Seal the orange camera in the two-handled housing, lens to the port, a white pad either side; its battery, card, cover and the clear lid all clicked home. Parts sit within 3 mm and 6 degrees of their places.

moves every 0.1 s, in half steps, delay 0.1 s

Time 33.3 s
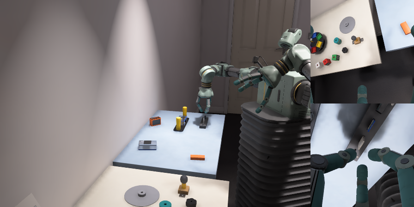C517 R579642692498600501596502473021t500481647i516510646m484509647e616587752 L593572534423563504506502600142t500582647i571459647m429459647e659572476

R500564500
R502552501
R504532501
hold
hold
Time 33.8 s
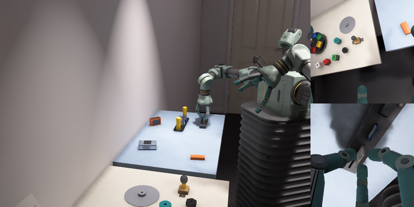C517 R579653692500600500596500473021t500481647i516510646m484509647e616590752 L593572534423563504506502600142t500582647i571459647m429459647e659572476

R502500501
hold
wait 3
R503498499t500505500i496497500m505497500
hold
Rt500505500i496497500m505497500
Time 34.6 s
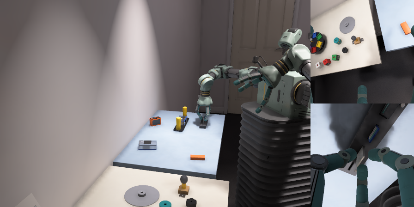C517 R579654693500600500596500473019t500483647i515509647m485509647e616590752 L593572534423563504506502600142t500582647i571459647m429459647e659572476

Rt500505500i496498500m505497500
Rt500505500i496498500m505497500
Rt500505500i496498500m505497499
Rt500500499i495497500m501499499
Rt500504498i497498498m505497497
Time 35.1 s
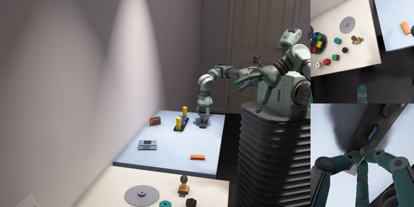C517 R579654692500600500596500473005t500489648i510506647m491506648e616590752 L593572534423563504506502600142t500582647i571459647m429459647e659572476

Rt500506497i495496496m507495496
Ri497497497m506495497
hold
R502496501
R502484501
